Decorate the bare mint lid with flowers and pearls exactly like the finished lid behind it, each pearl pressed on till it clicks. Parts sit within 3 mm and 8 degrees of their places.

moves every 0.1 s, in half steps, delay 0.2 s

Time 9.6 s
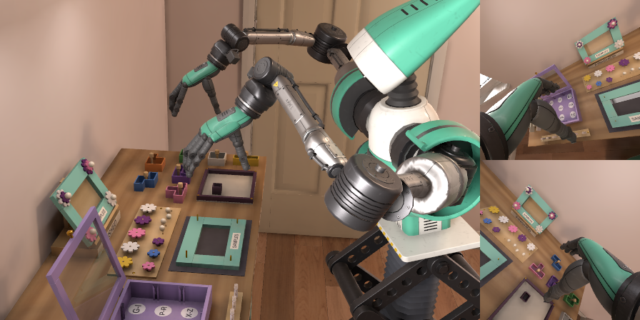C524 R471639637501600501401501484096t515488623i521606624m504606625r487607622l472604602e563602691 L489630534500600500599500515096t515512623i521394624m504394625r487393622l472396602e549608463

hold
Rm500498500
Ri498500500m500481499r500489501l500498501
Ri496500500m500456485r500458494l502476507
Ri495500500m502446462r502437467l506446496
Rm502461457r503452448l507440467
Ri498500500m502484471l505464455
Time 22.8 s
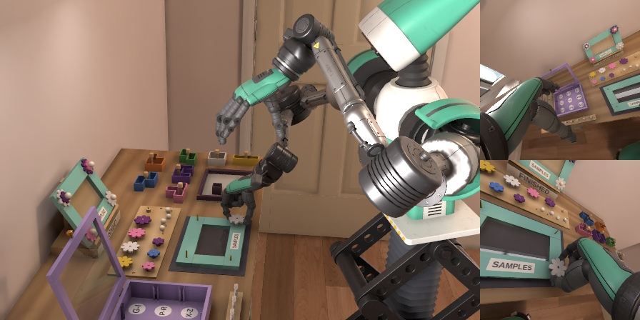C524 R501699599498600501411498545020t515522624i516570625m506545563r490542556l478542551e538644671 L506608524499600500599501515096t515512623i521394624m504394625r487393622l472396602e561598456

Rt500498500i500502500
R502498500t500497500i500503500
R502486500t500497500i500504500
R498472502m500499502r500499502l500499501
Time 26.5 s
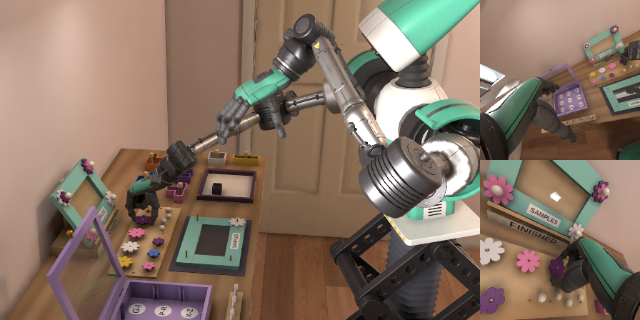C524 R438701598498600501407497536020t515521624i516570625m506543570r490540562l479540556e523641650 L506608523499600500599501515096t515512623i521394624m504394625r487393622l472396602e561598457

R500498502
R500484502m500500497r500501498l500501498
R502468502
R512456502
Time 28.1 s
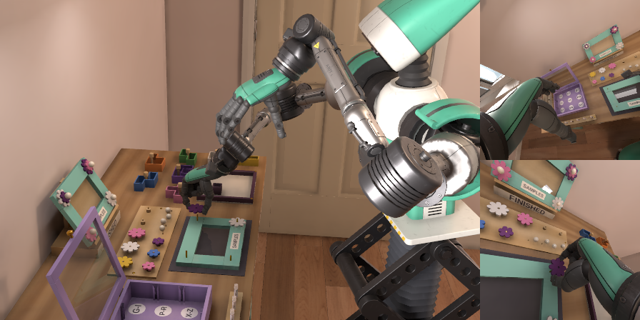C524 R474694601497600501411497545020t515523624i514571625m506545562r490543556l478542551e533641668 L506608524500600500599500515096t515512623i521394624m504394625r487393622l472396602e561598456

hold
hold
R500504498e496496497
R501510496e496498497
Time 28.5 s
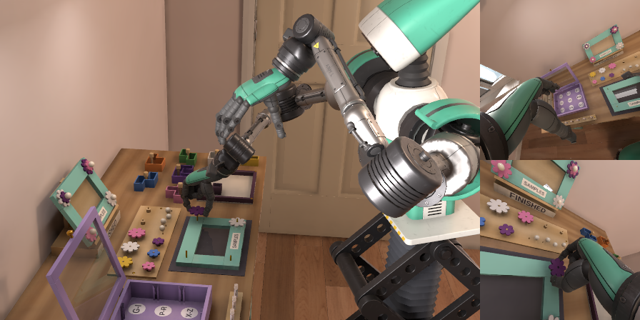C524 R474695601497600501411497545021t515522624i515571625m506545562r490543556l478542551e533641667 L506608524499600500599501515096t515512623i521394624m504394625r487393622l472396602e561598456

R501510496
R500508498
R500506500
R502506500
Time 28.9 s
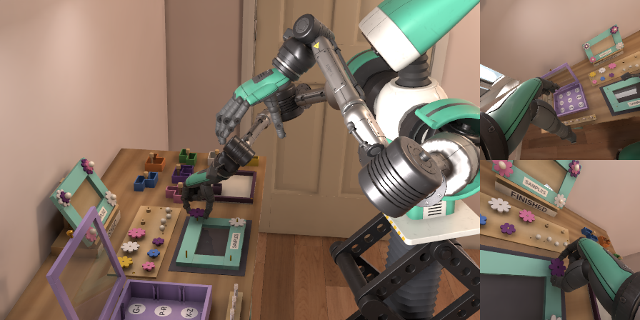C524 R474696600497600501411497545021t514522624i516571625m506545562r490543556l478542551e533641667 L506608524500600500599500515096t515512623i521394624m504394625r487393622l472396602e561598456

hold
R500502500
hold
hold
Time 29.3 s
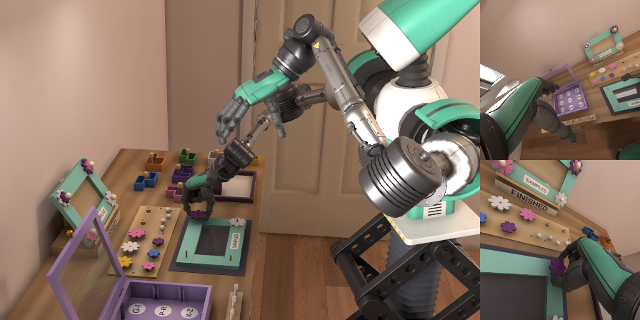C524 R475697600497600501411497545021t514522624i516571625m506545562r490543556l478542551e533641667 L506608524499600500599501515096t515512623i521394624m504394625r487393622l472396602e561598456

R500504500
R500508500t501506499i500494499
R500508500t500502500i500498500
R500506500t500499500i500501500
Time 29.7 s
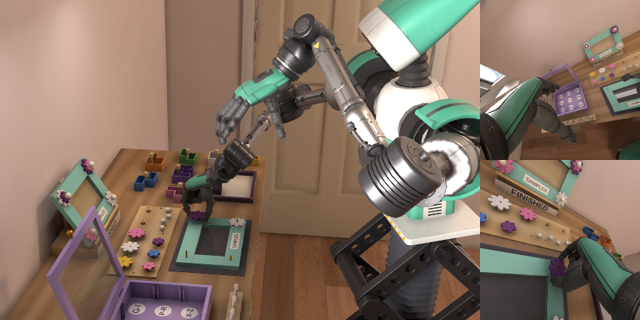C524 R474698600497600501411497545021t514522624i516571625m506545562r490543556l478542551e533641667 L506608524499600500599501515096t515512623i521394624m504394625r487393622l472396602e561598456

R500504500t500499500
Rt500498500i500502500
Rt500497500i500502500
R500502500t500494500i500505500m500499502r500499502l500499501
R502488500t501493500i500503500m500499506r500497503
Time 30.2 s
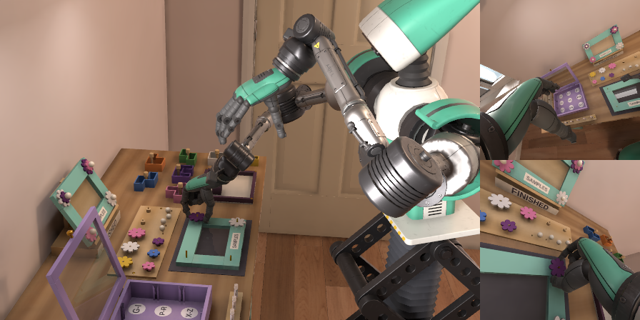C524 R474699600497600501411497545023t514521624i515573626m506545562r490543556l478542551e533642667 L506608524499600500599501515096t515512623i521394624m504394625r487393622l472396602e561598456

R500474498t501495500i500501500r500498506l501498505
R491464492500498500500t501497500i500501500m500500506l500499504
R481466482500496500500t500499500m500500506r500499503l500499503
R460474465500492500500t500501500r500500502l500500502
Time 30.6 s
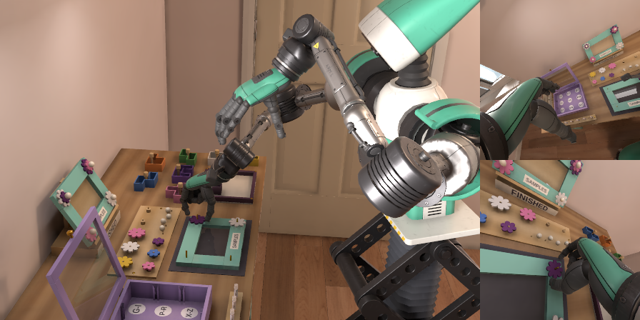C524 R474697600497600501411497545030t515515624i515577626m506544567r490540559l478540553e533641667 L506608524500600500599500515096t515512623i521394624m504394625r487393622l472396602e561598456

R440484446500488500500t500501500m500500503r500500502
R430494436500486500500r500500502l501500502e458496436
R427498431500486500500r500500502 L500500500
R425500431500486500500r500500502l500500502
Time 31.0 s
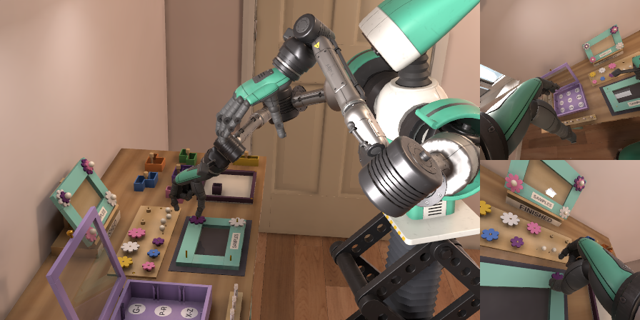C524 R467691593498600501408498540031t515515624i515578626m506544573r490540563l478540557e528641660 L506608524499600500599501515096t515512623i521394624m504394625r487393622l472396602e561598457

R425500431500486502500
R425500431500486502500l500500501
R428502434500486502500
R438510444500486502500
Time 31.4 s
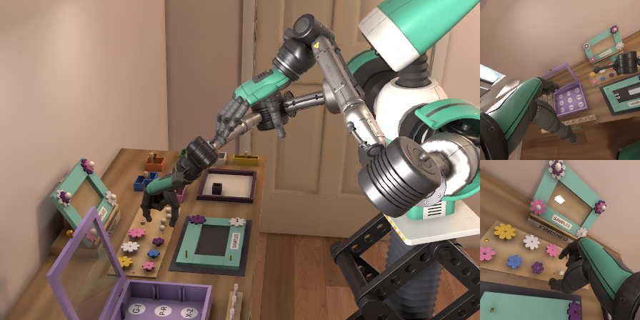C524 R451691579498600501405498531031t515515624i515578626m506544574r490540566l478540559e520640644 L506608524499600500599501515096t515512623i521394624m504394625r487393622l472396602e561598457

R452518455500486502500
R471520473500490502500
R488520489500494502500e499498485
R498514500
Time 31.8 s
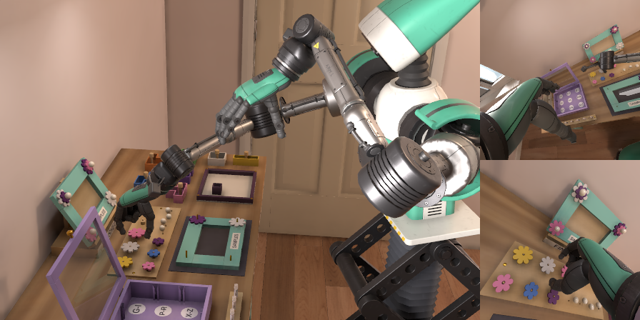C524 R437693567498600501402498521031t515515624i515578626m506544574r490540566l478539559e517639628 L506608524499600500599501515096t515512623i521394624m504394625r487393622l472396602e561598457

R500504502
hold
hold
hold
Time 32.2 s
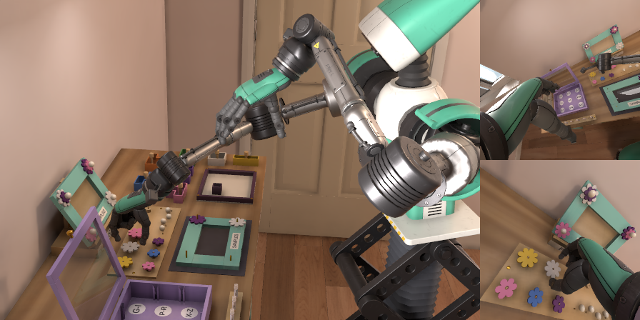C524 R436696566498600501402498518031t515515624i515578626m506544574r490540566l478539559e517639626 L506608524499600500599501515096t515512623i521394624m504394625r487393622l472396602e561598457

R498514500
R498526500
R500524500
R500514502t500503500i500497500
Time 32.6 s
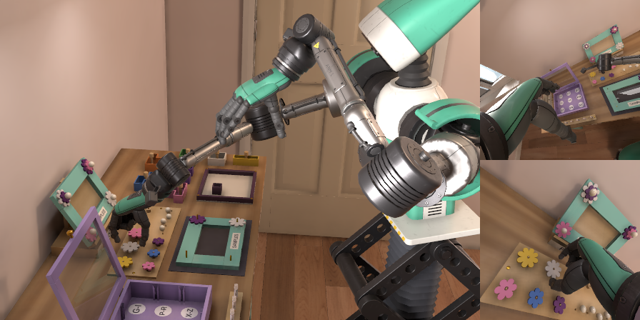C524 R436697566497600501402497518031t515515624i515578626m506544574r490540566l478539559e517639626 L506608524499600500599501515096t515512623i521394624m504394625r487393622l472396602e561598457

R500508502t500508500i500491500
Rt500501500i500497500
Rt500506499i500494499m500500499r500501499
Rt501513498i501488497m500500497r500500497l501500498
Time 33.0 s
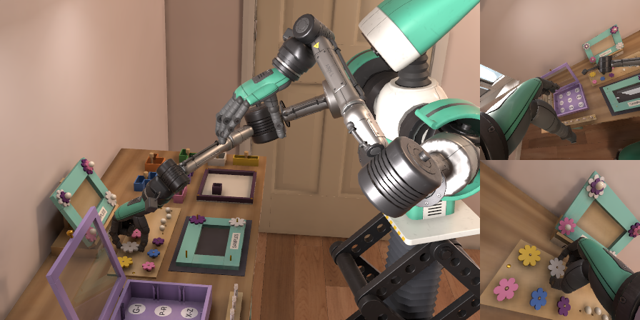C524 R435701566498600501402497518026t515518624i515574626m506544574r490540566l478539559e517641625 L506608524500600500599500515096t515512623i521394624m504394625r487393622l472396602e561598457

Rt501519496i502482495
R500500500m500500497r500500497l501500497
Rt501516496i501489497m500500497r500500497
Rm500500497r500500497l500500498
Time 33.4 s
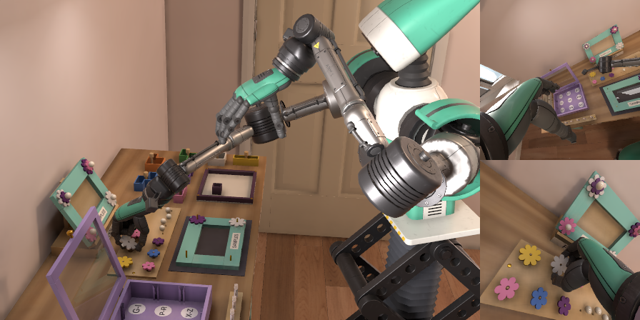C524 R436701566498600501402497518008t516529623i517561622m506544571r490540563l479539557e517641625 L506608524499600500599501515096t515512623i521394624m504394625r487393622l472396602e561598457

Rt501513497m500500497r500500497l500500498
Rt501515496i501493499m500500497r500500497l500500498
R500498500498500500500t501514496i501495499m500500497l500501498
R500494500t500510497i500499500m500500497r500501498l500501498
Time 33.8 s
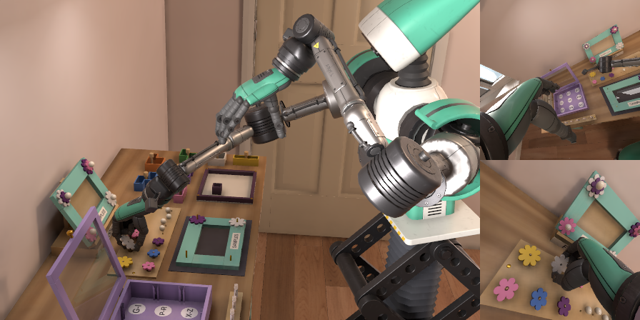C524 R435701566498600501402497518006t516530623i517557622m507544567r491540560l479540554e517641625 L506608524500600500599500515096t515512623i521394624m504394625r487393622l472396602e561598457

R500486500t499506498i499503501m500500497l500501498
R500476500t499503499i499505502
R502468500t499501500i499504502m500500499r499502500l500501499
R509462494t499500500i499503501m500499502l500500501
